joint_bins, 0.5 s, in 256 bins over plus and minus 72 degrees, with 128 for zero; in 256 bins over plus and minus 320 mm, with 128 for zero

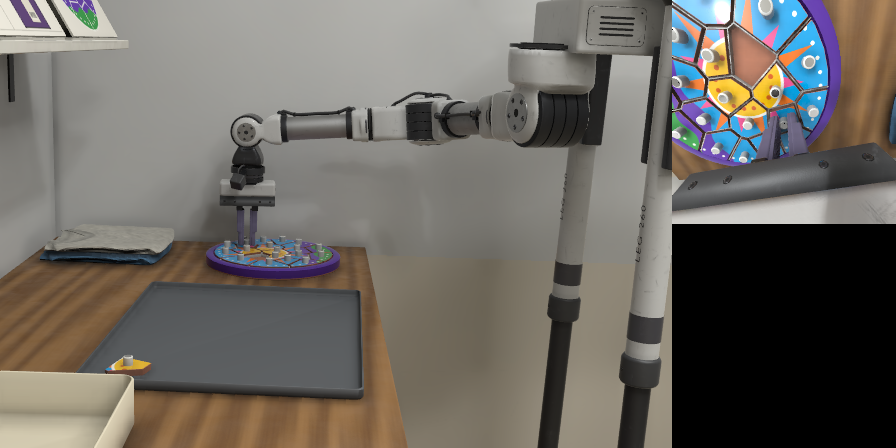R joints 77 83 -93 68 84 -85 -98, 700 -431 778, 0 0 -100, 100 -2 0, 11. Torso joints 606. Base. Camera 730 1363 1184, -12 -97 -20, -99 11 4

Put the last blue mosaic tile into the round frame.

128 128 128 128 128 128 128 61 128 128 128 128
